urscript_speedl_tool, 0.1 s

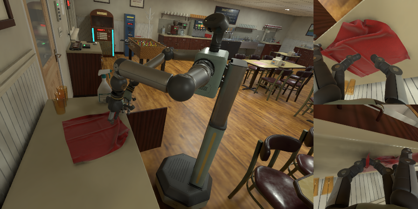R -209 635 1000, -39 77 -51, 71 -11 -70, 0, tips 0 -5 145, 23 89 140, 0 9 147, -23 78 145. L -176 520 706, -14 98 12, -24 9 -97, 23, tips 0 21 145, 23 -102 129, 0 -20 146, -23 -102 129. Camera 1562, 5 49 87, 99 -11 0

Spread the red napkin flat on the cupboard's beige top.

speedl(in_tool([0.000, 0.000, 0.000, 0.00, 0.00, 0.00]), a=5) # right
rq_move(254) # right
set_thumb([0.000, 0.000, 0.000]) # right
set_index([0.000, 0.000, 0.000]) # right
set_middle([0.000, 0.000, 0.000]) # right
set_ring([0.000, 0.000, 0.000]) # right
speedl(in_tool([0.149, 0.002, -0.044, -0.01, 0.28, 0.05]), a=5) # left
rq_move(208) # left
set_thumb([0.000, 0.000, 0.000]) # left
set_index([0.000, 0.000, 0.000]) # left
set_middle([0.000, 0.000, 0.000]) # left
set_ring([0.000, 0.000, 0.000]) # left
